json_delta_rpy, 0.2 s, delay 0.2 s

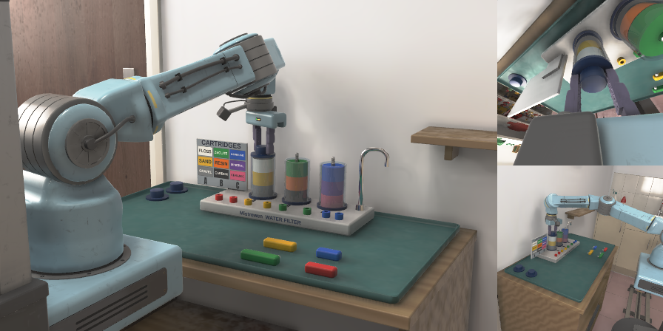R 752 87 156, 0 0 -100, -36 -93 0, 35. Base. Camera -558 -664 445, 84 50 -22, 51 -86 0

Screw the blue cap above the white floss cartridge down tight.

{"arm": {"position": {"x": 0.6, "y": -0.4, "z": 0.0}, "rotation": {"roll": -0.3, "pitch": 0.2, "yaw": -1.9}, "grip": 0.40}}
